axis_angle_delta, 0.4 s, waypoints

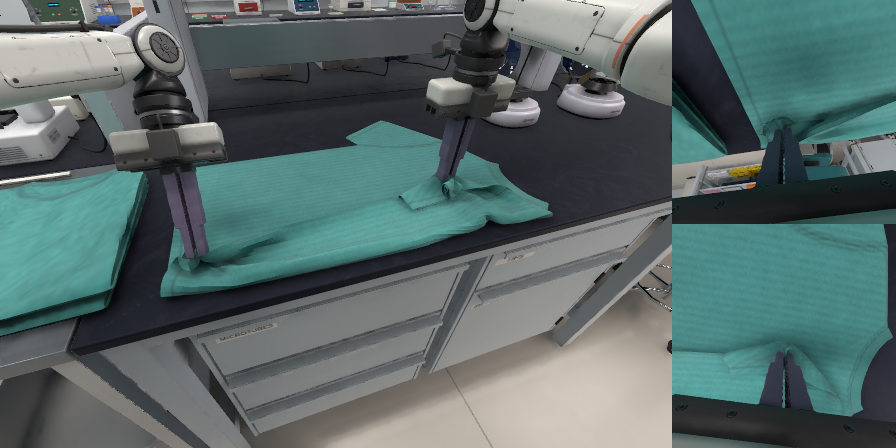R 630 -240 897, 0 0 -100, 24 -97 0, 4. L 458 182 889, -53 -12 -84, 23 -97 0, 4. Base. Head -3 41. Camera 154 -4 1192, 75 -4 -66, -5 -100 0

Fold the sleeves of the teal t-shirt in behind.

right position: -1.2 -0.2 1.8; rotation: -0.38 0.92 0.00 0.9; gripper: 0.4
left position: -0.6 -0.2 0.7; rotation: 0.15 -0.88 0.45 1.0
head: 0.1 -0.1
